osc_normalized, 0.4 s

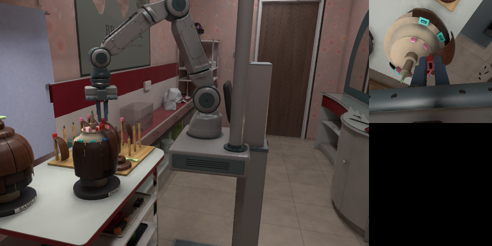R 424 225 1088, 0 0 -100, -84 -54 0, 12. Base. Camera -76 1142 1355, 19 -94 -27, -98 -20 2

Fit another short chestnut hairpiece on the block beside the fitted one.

[0.003, -0.001, -0.081, 0.000, 0.000, 0.000, 0.88, 0.000, 0.000, 0.000]
